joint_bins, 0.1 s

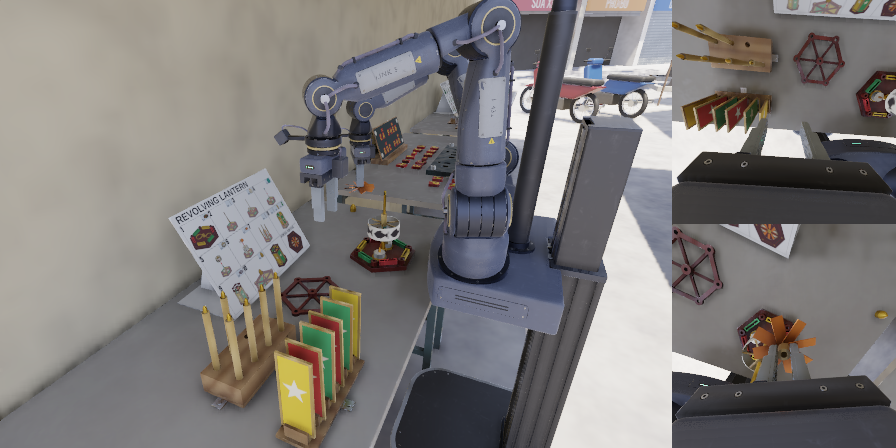R joints -8 32 21 99 -33 65 16, 441 -77 1060, 1 0 -100, 49 -87 1, 17. L joints -76 24 -109 106 6 71 -34, 342 348 1148, 0 0 -100, -1 -100 0, 46. Torso joints 585. Base. Camera 8 988 1460, 40 -81 -43, -90 -43 -2

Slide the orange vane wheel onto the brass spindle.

124 119 131 136 133 130 134 0 128 128 128 128 128 128 128 107 128 128 128 128
